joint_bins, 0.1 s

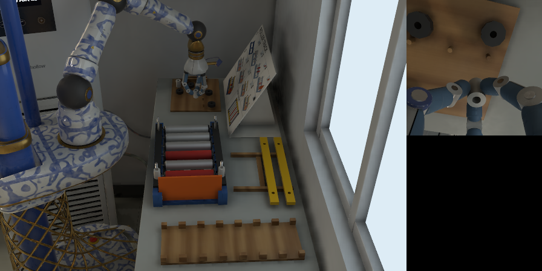R joints -41 45 -47 94 39 58 119, 553 86 73, 0 1 -100, -74 -68 -1, 14, tips 0 -13 146, 15 8 146, -14 8 147. Torso joints 492. Base. Camera -302 -1437 1071, 41 71 -57, 87 -50 0

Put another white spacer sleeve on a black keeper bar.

130 124 121 132 128 131 119 0 128 128 128 128 128 128 128 128 128 129 128 128 128
